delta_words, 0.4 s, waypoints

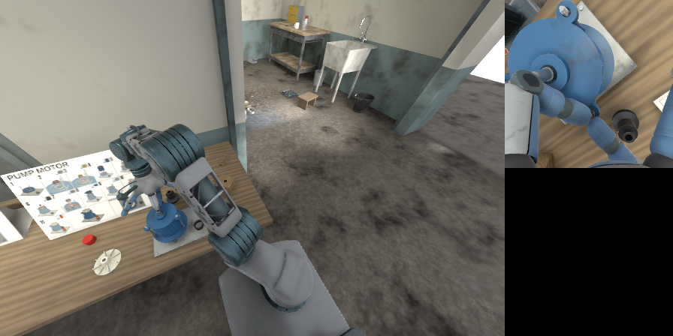R -366 601 350, 9 97 -21, -42 22 88, 2, tips 0 -11 127, 126 0 136, 0 10 127, -129 0 133. Base. Camera 734, 0 74 67, 100 0 0

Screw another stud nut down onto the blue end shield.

R down 1 tipaway 5 cw 51 tipright 11 close 2t500502498i500500500m500497498r500500500 B500500500
